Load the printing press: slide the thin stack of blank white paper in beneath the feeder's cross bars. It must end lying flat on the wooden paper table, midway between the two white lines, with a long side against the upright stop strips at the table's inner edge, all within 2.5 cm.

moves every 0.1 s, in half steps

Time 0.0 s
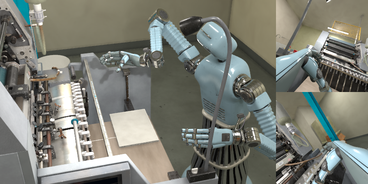C532 R460704659428531438433492574108t516523626i525655627m507655627r489656622l472656603e525669725 L555730551426533559568541561108t516477626i525345627m507345627r489344622l472344603e666778574

hold
Li499500500m500502500
Li497500500m499522502r499512503l500503502
Li494500500m498556491r499548501l502530515
Li493500500m500571471r501578477l507571508
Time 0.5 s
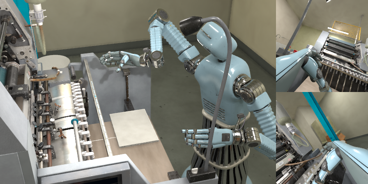C532 R460704659428531438433492574108t516523626i525655627m507655627r489656622l472656603e525669725 L555730551426533559568541561094t516477626i520345627m505388624r487379625l473365615e666778574

Lm502557455r502573450l509586472
Lr502540452l504557448
Li499500500r501512473l502520459
L500500500t500500499m500503495l500501481
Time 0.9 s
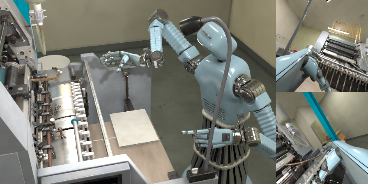C532 R460704659428531438433492574108t516523626i525655627m507655627r489656622l472656603e525669725 L555730551426534559568541561073t516477627i516345627m507430583r490436573l479439569e666778574

Lt500501499r501501498l501500493
L499500502t500501500
L490504515493502499500t500503499
L478512528486506498500l501500499
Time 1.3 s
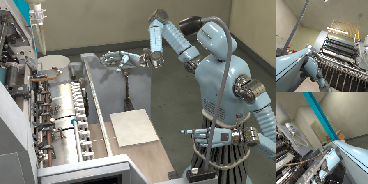C532 R460704659428531438433492574108t516523626i525655627m507655627r489656622l472656603e525669725 L553731553428536559569543558073t516477626i516345627m507431582r491437572l479439564e665778574

L462520546479510497500l501500499
L453526562473514495500t500501500
L449528573468514493500
L450528578466514494500
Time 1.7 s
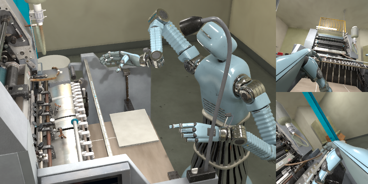C532 R460704659427531438434492574108t516523626i525655627m507655627r489656622l472656603e525669725 L543737567435551556576551541073t516477627i516345627m507431582r491437572l479439563e660779571

L451528582466516494500
L453528587467516495500e452510487
L455528588467514495500e444514494
L456526592467514495500e440514495
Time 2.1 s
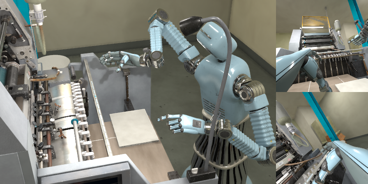C532 R460704659427531438434492574108t516523626i525655627m507655627r489656622l472656603e525669725 L532745586443568547581555518073t516477627i516345627m507431582r491437572l479439563e649781569

L459526592467514495500e435512498
L461528593464514495500
L461528596464514495500
L464528596467514495500
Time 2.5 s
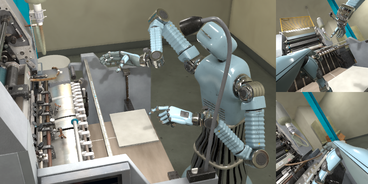C532 R460704659427531438434492574108t516523626i525655627m507655627r489656622l472656603e525668725 L523752606451580533584554495073t516477627i516345627m507431582r491437572l479439563e634784569

L465528597467514495500
L466530596466512496500
L469530595466512496500
L469530595466514496500
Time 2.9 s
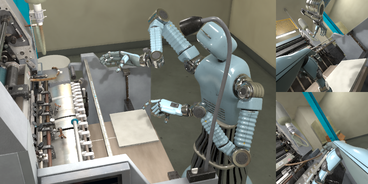C532 R460704659427531438434492574108t516523626i525655627m507655627r489656622l472656603e525668725 L516759627456588516584547473073t516477627i516345627m507431582r491437572l479439563e616786574

L471530594466514496500
L472530592466512496500
L474532589466512496500
L477532589467512495500e415468524
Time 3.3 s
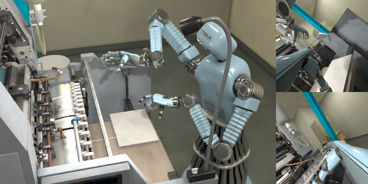C532 R460704659427531439434492574108t516523626i525655627m507655627r489656622l472656603e525668725 L510766646459591496582535454073t516477627i516345627m507431582r491437572l479439563e598784582

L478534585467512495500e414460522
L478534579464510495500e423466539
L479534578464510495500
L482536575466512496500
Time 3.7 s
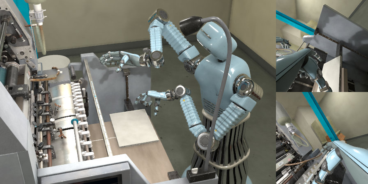C532 R459704659427531439434492574108t516523626i525655627m507655627r489656622l472656603e525668725 L506773661461589477579519442073t516477627i516345627m507431582r491437572l479439563e580776590

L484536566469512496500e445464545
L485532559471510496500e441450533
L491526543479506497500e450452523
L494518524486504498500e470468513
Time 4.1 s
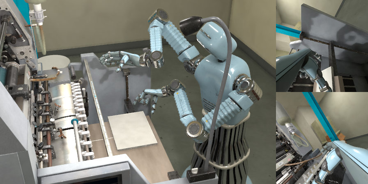C532 R459705659427531438434492574108t516523626i525655627m507655627r489656622l472656603e525669725 L502780674461582459575502434073t516477627i516345627m507431582r491437572l479439563e568767598

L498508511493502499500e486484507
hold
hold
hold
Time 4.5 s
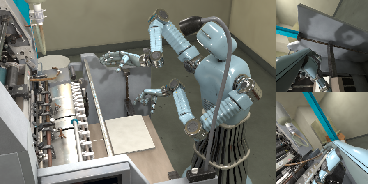C532 R459704659428531438433492574108t516523626i525655627m507655627r489656622l472656603e525669725 L502781674461582457575501433073t516477627i516345627m507431582r491437572l479439563e566764599

L496508489e497490482
L493518475e495482463
L486524461e504490456
L481528452
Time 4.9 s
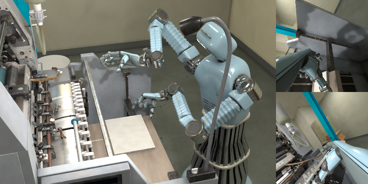C532 R459704659428531438433492574108t516523626i525655627m507655627r489656622l472656603e525669725 L500785668461582457575501433073t516477627i516345627m507431582r491437572l479439563e566762593

L481526452
L482520454
L485512463
L487506470
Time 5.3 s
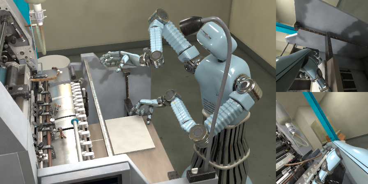C532 R460704659428531438433492574108t516523626i525655627m507655627r489656622l472656603e525669725 L496789659461582458575501433073t516477626i516345627m507431582r491437572l479439563e570763585

L485504468
L482504460
L474504448
L463504430500502500500
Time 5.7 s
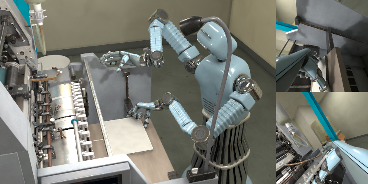C532 R460704659428531438433492574108t516523626i525655627m507655627r489656622l472656603e525669725 L492789652462582457575500433074t516478626i516344627m507431582r491437572l479439563e571761579

L456506416e523488453
L453506408502500501500i500503502e524488452
L452506407e518478452
R500500500 L450506405i500504502
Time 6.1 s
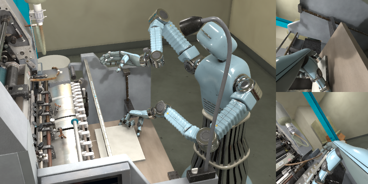C532 R460704659428531438433492574108t516523626i525655627m507655627r489656622l472656603e525669725 L481789631461582458574500433074t516478626i516342627m507431582r491437572l479439563e575756569

L453506408t501499500
L458506415i500505502
L461506423
L466506436
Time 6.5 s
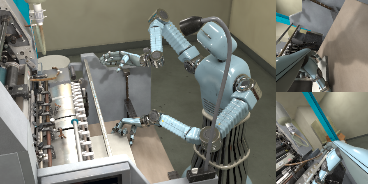C532 R460704659428531438433492574108t516523626i525655627m507655627r489656622l472656603e525669725 L473789614461582458574500433073t516477626i516344627m507431582r491437572l479439563e576750563

L477506453
L487506470i500504501
L495506485i500504501
L497506492
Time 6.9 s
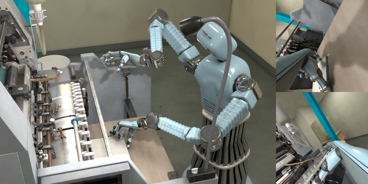C532 R460704659428531438433492574108t516523626i525655627m507655627r489656622l472656603e525669725 L470789610462582458574500433072t517477626i516345627m507431582r491437572l479439563e576747561

hold
Lt499500500
L500504497
L506494505
L514478518
L526452534
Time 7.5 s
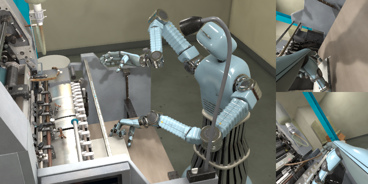C532 R459705659428531438433492574108t516523626i525655627m507655627r489656622l472656603e525669725 L472785612461582458574500433071t516477626i516348628m507431582r491437572l479439563e577747561

L540434546i500498500
R501498498 L544432550i500497499
L544438550
R500500500 L537452540
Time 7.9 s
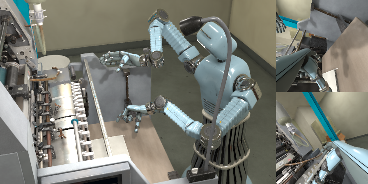C532 R460704659427531438434492574108t516523626i525655627m507655627r489656622l472656603e525669725 L481771622461582458574501433072t516477626i516345628m507431582r491437572l479439563e576744560

R502500501 L526468528
L512484516
hold
L502500501
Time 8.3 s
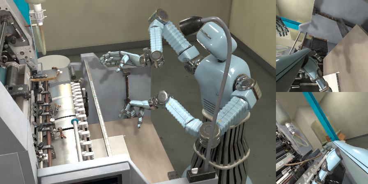C532 R460704659428531438433492574108t516523626i525655627m507655627r489656622l472656603e525669725 L484768625461582458574501433072t516477626i516345627m507431582r491437572l479439563e574742561

hold
hold
hold
hold
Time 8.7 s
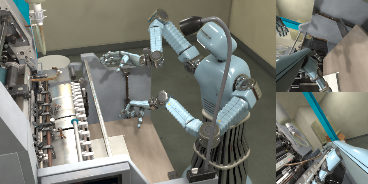C532 R460704659428531438433492574108t516523626i525655627m507655627r489656622l472656603e525669725 L484768625461582458574501433072t516477626i516345627m507431582r491437572l479439563e574742561

hold
hold
hold
hold
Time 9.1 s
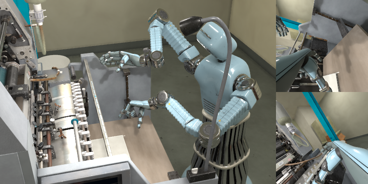C532 R460704659428531438433492574108t516523626i525655627m507655627r489656622l472656603e525669725 L484768625461582458574501433072t516477626i516345627m507431582r491437572l479439563e574742561

done
